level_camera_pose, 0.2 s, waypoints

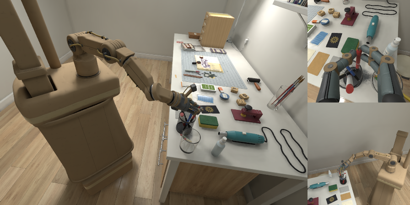R 218 425 461, 86 47 19, 21 3 -98, 5, tips 0 -10 122, 10 10 123, -10 9 124. Camera 609, 4 66 75, 100 -7 0
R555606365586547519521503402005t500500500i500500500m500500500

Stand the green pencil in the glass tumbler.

R554606365586547519521503402000t500504499i500496499m500496498
